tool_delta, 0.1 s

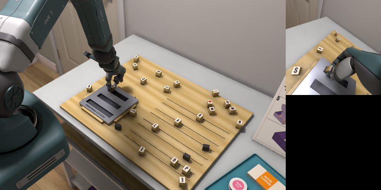R -136 769 897, -29 96 -4, 63 22 74, 8, tips 15 31 125, 15 64 126, 6 44 69. Base. Camera 1627, -1 68 74, 100 1 0

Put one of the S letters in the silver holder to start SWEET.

R498498506490505498492t500505499i501495499m500500501 B500500500
